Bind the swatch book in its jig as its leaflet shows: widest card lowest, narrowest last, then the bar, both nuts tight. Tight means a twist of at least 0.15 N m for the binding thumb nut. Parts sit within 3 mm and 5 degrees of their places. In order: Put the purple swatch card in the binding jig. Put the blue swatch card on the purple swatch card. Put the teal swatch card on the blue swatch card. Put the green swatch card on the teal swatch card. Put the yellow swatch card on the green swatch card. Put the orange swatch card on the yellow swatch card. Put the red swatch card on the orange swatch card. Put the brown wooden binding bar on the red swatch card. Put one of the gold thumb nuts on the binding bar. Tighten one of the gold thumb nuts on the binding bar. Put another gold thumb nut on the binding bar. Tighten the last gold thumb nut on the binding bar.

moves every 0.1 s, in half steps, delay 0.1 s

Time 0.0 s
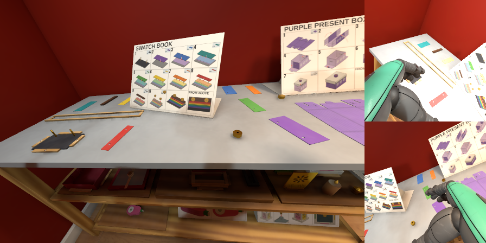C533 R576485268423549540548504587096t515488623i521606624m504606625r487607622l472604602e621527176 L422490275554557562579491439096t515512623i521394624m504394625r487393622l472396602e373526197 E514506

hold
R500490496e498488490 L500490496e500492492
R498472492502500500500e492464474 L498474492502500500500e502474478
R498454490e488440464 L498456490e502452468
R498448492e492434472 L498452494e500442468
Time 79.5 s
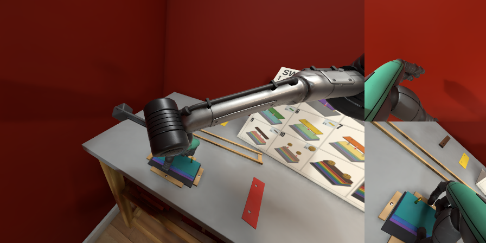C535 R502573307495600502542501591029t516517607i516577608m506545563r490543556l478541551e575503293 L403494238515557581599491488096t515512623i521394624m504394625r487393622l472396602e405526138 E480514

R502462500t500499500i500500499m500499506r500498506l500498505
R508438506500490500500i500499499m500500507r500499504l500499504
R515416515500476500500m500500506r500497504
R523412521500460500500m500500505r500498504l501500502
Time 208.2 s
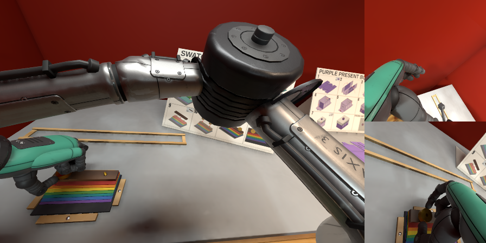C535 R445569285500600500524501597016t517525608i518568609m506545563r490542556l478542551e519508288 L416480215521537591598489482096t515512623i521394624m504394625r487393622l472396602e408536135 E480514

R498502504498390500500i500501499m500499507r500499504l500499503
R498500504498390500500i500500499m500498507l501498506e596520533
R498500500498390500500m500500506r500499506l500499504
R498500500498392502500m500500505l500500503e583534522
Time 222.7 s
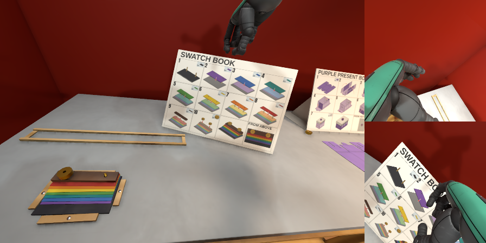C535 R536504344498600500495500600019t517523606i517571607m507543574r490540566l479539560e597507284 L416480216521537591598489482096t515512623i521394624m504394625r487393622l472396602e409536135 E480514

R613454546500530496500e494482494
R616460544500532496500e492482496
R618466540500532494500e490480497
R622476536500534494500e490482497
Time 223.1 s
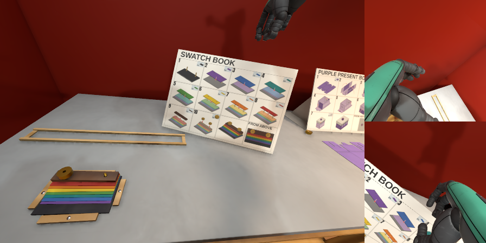C535 R559494355499600499516501599019t517523606i517571607m507543574r490540566l479539560e596503283 L416480216521537591598489482096t515512623i521394624m504394625r487393622l472396602e409536135 E480514

R624486532500534494500e490486499
R626498528500536494500e492490500
R627510521500538492500e496492500
R627524513500538492500
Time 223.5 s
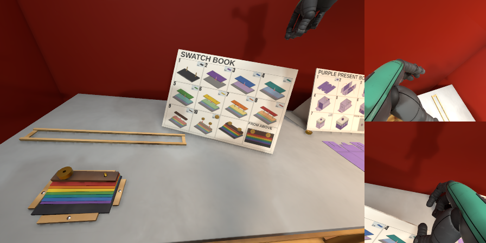C535 R585491363501600497540502592019t517523606i517571607m507543574r490540566l479539560e594500282 L416480216521537591598489482096t515512623i521394624m504394625r487393622l472396602e409536135 E480514

R625536508500538494500
R618550502500536496500
R614562498502536498500
R608574492504534500500
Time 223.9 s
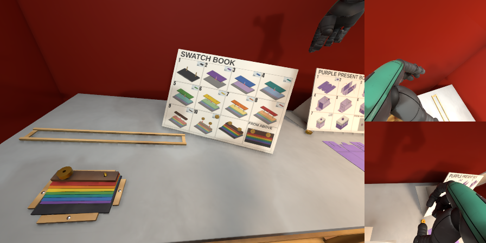C535 R611498366503600495563502578019t517523606i517571607m507543574r490540566l479539560e596502282 L416480216521537591598489482096t515512623i521394624m504394625r487393622l472396602e409536135 E480514

R601582487506532504500
R591592483506530506500e554550467
R583600484506530504500
R573606486504530502500
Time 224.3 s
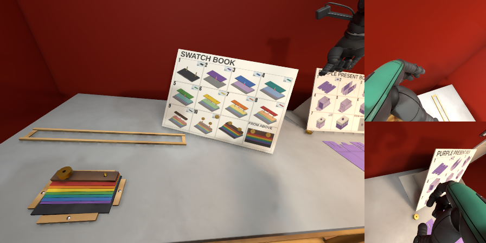C535 R633516364499600498580502560019t517523606i517571607m507543574r490540566l479539560e606512278 L416480216521537591598489482096t515512623i521394624m504394625r487393622l472396602e409536135 E480514

R567610488502532502500
R562612493500534500500
R558614495500536498500
R552610495500536496500
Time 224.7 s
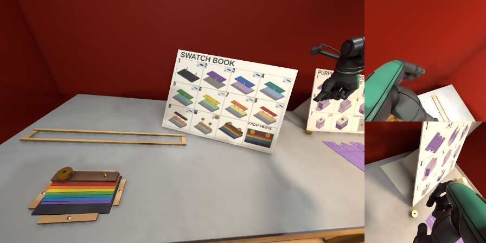C535 R647539363497600500592502540019t517523606i517571607m507543574r490540566l479539560e612522275 L416480216521537591598489482096t515512623i521394624m504394625r487393622l472396602e409536135 E480514

R546602496498532496500
R536584500500526498500
R528566501500522498500
R516538499
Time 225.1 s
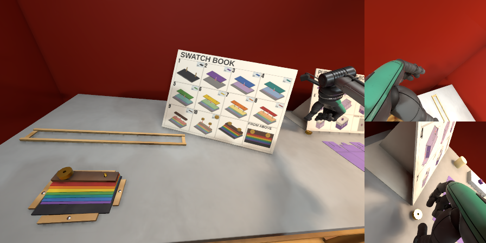C535 R657561363499600499598501518019t517523606i517571607m507543574r490540566l479539560e611527277 L416480216521537591598489482096t515512623i521394624m504394625r487393622l472396602e409536135 E480514

R506514500500504500500
hold
hold
hold
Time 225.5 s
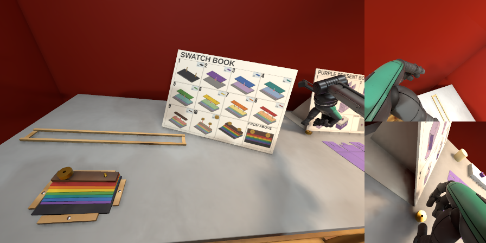C535 R659566364499600499599501512019t517523606i517571607m507543574r490540566l479539560e610529279 L416480216521537591598489482096t515512623i521394624m504394625r487393622l472396602e409536135 E480514

hold
R504506500500502500500
R506512500500504500500
R504510500
hold
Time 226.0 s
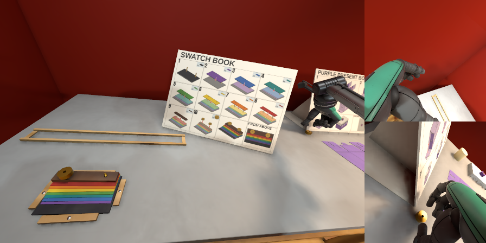C535 R660568364499600499599501511019t517523606i517571607m507543574r490540566l479539560e609529280 L416480216521537591598489482096t515512623i521394624m504394625r487393622l472396602e409536135 E480514

hold
R500500500
R500500500
hold
R504502496502502498500
R506506492
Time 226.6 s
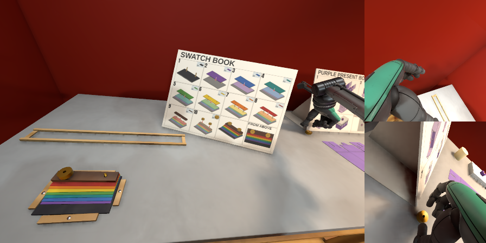C535 R660568364499600499599501510019t517523606i517571607m507543574r490540566l479539560e609529280 L416480216521537591598489482096t515512623i521394624m504394625r487393622l472396602e409536135 E480514

R507510490
R507512490
R507520490
R506524492t500502500i500497500
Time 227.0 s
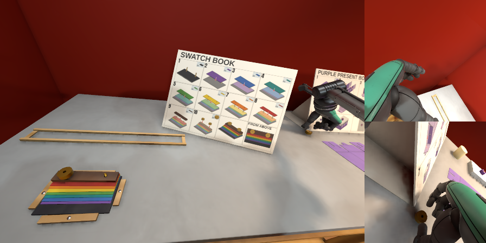C535 R662570362500600500600500509019t517523606i517571607m507543574r490540566l479539560e612530277 L416480216521537591598489482096t515512623i521394624m504394625r487393622l472396602e409536135 E480514

R504524496t500505500i500495500
R502520498e504498496
R500512500i500495500
Ri501495500
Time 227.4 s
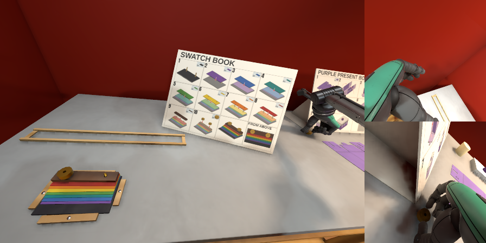C535 R663575361500600500600500510014t517526606i517567607m507543574r490540566l479539560e613531276 L416480216521537591598489482096t515512623i521394624m504394625r487393622l472396602e409536135 E480514

Rt501501500i501495500
Ri500501500
Rt500500499i500499499l500500499
Rt500503499i500497498m500500498r500500498l500501498
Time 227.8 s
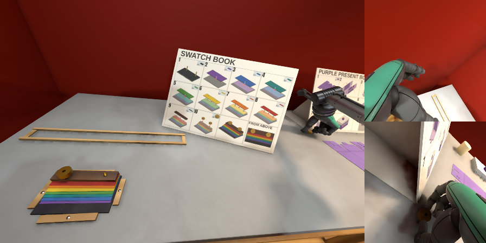C535 R663575361500600500600500509011t517527606i518563608m507543574r490540566l479539560e613530276 L416480215521537591598489482096t515512623i521394624m504394625r487393622l472396602e409535135 E480514

R500494500t500504498i501494497m500500497r500500497l501500497
R500488500i501495498m500500497l501501497
R500478498t500505498i501493498m500500497r500500497
R500474498m500500497r500500497l501500498
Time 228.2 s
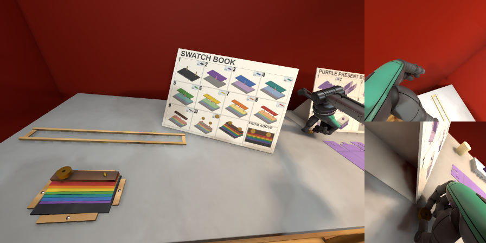C535 R663574361500600500600500509009t518529606i518563607m507543571r490540563l479539557e613530276 L416480215521537591598489482096t515512623i521394624m504394625r487393622l472396602e409535135 E480514

R500472498m500500497l500500498
R500472500m500500497r499500497l500500498
R500482500
R500492500t500504498m500500497r500501497l500501498
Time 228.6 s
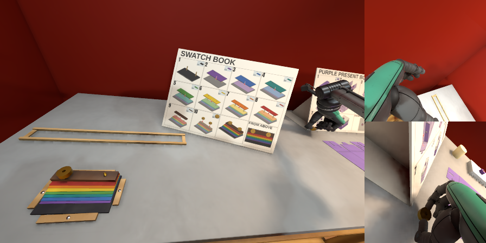C535 R663569360500600500600500510009t518530606i518563608m507543567r490540560l479540554e613529276 L416480215521537591598489482096t515512623i521394624m504394625r487393622l472396602e409535135 E480514

hold
R500500500
R498498500500498500500m500501498r499501499l500501498
R494488502500494500500
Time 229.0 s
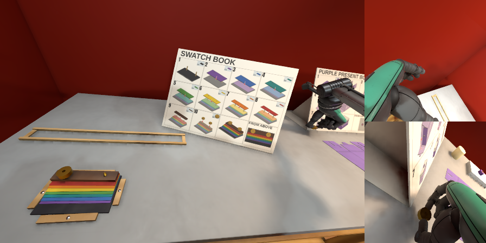C535 R663568361500600500600500510009t518530606i518563608m507543565r490541557l479541552e612528276 L416480215521537591598489482096t515512623i521394624m504394625r487393622l472396602e409535135 E480514

R486472505500490500500
R472448509498480500500m500501499r500501499
R459424516496470500500
R449406521496462500500
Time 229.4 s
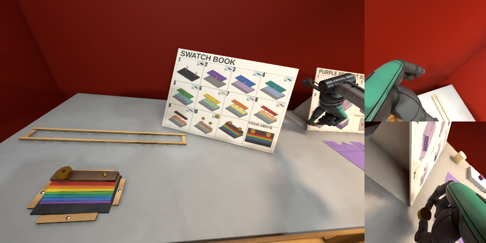C535 R660562361500600500598500518009t518530606i518563608m507544563r490542557l478541551e613527275 L416480215521537591598489482096t515512623i521394624m504394625r487393622l472396602e409535135 E480514

R441394523496456498500
R437390521494456496500
R435390519494456494500e483458511
R431392520494454494500
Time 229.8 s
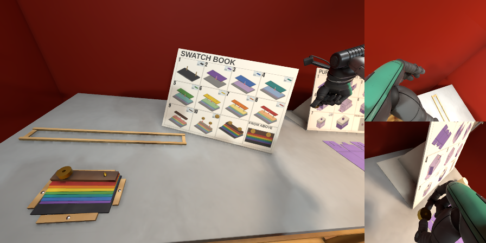C535 R648541365503600497589499546010t518530606i518563608m507545562r490543556l478542551e612522276 L416480215521537591598489482096t515512623i521394624m504394625r487393622l472396602e409535135 E480514

R427394518492454494500
R421400514490452495500
R413404513490450495500
R406412507490448495500
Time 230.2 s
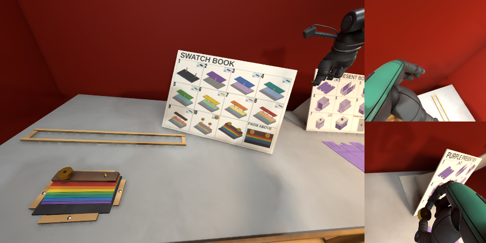C535 R632519368509599493568499573010t518530606i518563608m507545562r490543556l478542551e605513280 L416481216521537591598489482096t515512623i521394624m504394625r487393622l472396602e409536135 E480514

R402418501490446497500
R396428497490444499500e464458510
R389438492488442501500e464462508
R385450488488440501500e470470506
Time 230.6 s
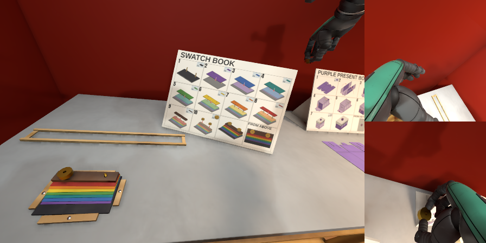C535 R612502368516598491534503594010t518530606i518563608m507545562r490543556l478542551e598504282 L416480216521537591598489482096t515512623i521394624m504394625r487393622l472396602e409536135 E480514

R383460484488438503500
R383470478488436505500
R382480474486436507500
R382490470486434509500
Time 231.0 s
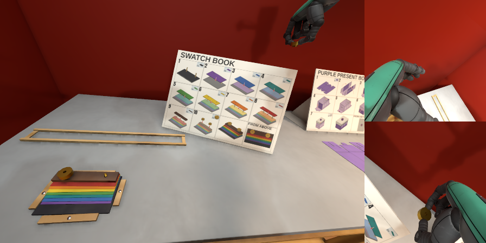C535 R588493363520597491489511599010t518530606i518563608m507545562r490543556l478542551e592500283 L416480216521537591598489482096t515512623i521394624m504394625r487393622l472396602e409536135 E480514

R384500468489434511500e488502509
R388510462489432511500e496510508
R392520460489432511500t499504498i502492496e499518510
R398528457491430513500
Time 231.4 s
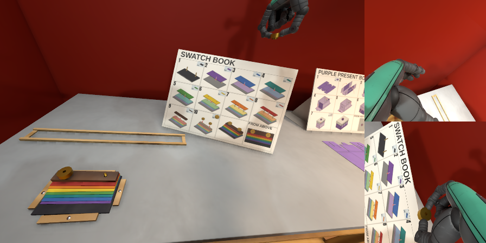C535 R564492354520598493444518581010t518530606i518563608m507545562r490543556l478542551e589500285 L416480216521537591598489482096t515512623i521394624m504394625r487393622l472396602e409536135 E480514

R402538455491430513500
R405544453493430512500
R407550451493430512500
R411554449493430512500e501534516
